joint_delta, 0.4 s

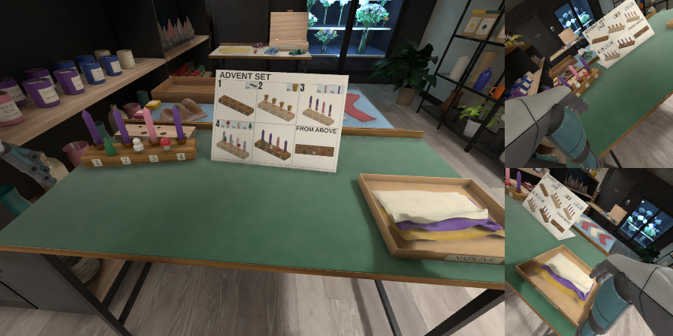R joints 125 104 -73 123 93 -67 10, 544 -529 189, 0 0 -100, 98 18 0, 119, tips 21 -14 152, 30 130 153, 6 130 155. L joints 127 105 -77 133 87 -66 20, 516 466 159, -1 0 -100, -98 18 1, 119, tips 22 14 152, 30 -128 154, 6 -130 155. Torso joints 286. Base. Head 4 37. Camera 263 6 449, 80 6 -60, 7 -100 0

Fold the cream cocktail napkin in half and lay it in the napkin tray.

done
